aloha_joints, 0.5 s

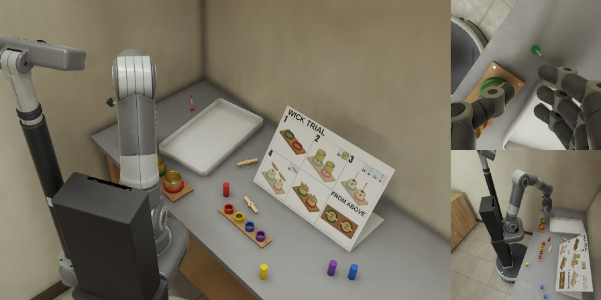R joints -8 12 22 117 -24 56 13, 480 215 132, 9 1 -100, 99 13 9, 28, tips 0 -27 175, 30 23 178, 0 25 178, -30 23 178. Torso joints 657. Base. Camera -742 -513 1339, 70 24 -68, 33 -94 1
[-0.145, 0.204, 0.385, 2.034, -0.414, 0.980, 0.229, 0.18, 0.000, -0.027, 0.175, 0.030, 0.023, 0.178, 0.000, 0.025, 0.178, -0.030, 0.023, 0.178, 0.657, 0.000, 0.000, 0.000]

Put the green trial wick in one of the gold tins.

[-0.181, 0.306, 0.421, 1.934, -0.492, 0.977, 0.339, 0.18, 0.000, -0.026, 0.176, 0.030, 0.024, 0.179, 0.000, 0.024, 0.179, -0.030, 0.025, 0.179, 0.656, 0.000, 0.000, 0.000]
